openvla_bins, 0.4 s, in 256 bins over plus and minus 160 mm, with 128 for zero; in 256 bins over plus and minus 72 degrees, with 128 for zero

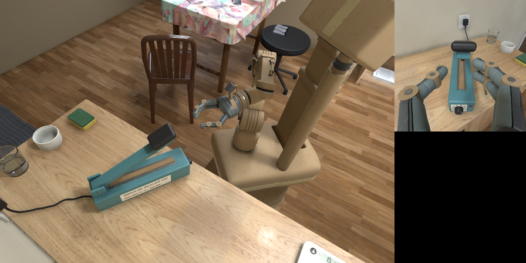R 10 -36 730, -89 42 -18, -45 -74 50, 31, tips 0 -24 122, 10 22 123, -10 22 123. Camera 790, 5 -63 -77

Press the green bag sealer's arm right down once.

129 110 107 128 128 128 76 128 128 128 128 128 128 128 128 128
